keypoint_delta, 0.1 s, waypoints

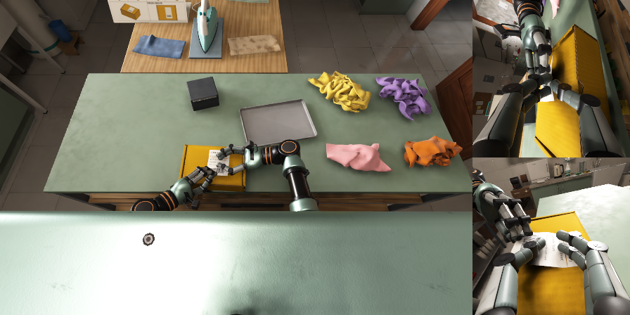R -53 678 291, -96 27 1, 5 13 99, 17, tips 0 -17 145, 12 16 146, -12 18 147. L -84 672 236, 71 34 62, -2 88 -47, 0, tips 0 7 145, 12 -7 146, -12 -6 146. Base. Head 0 66. Camera 1627, 0 91 41, 100 0 0

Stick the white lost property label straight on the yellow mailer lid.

R500505500500501495501503504t500500500i500500500m500502501 L499500500500501500500501500t500493496i500507497m500504498 B500500500 E501500
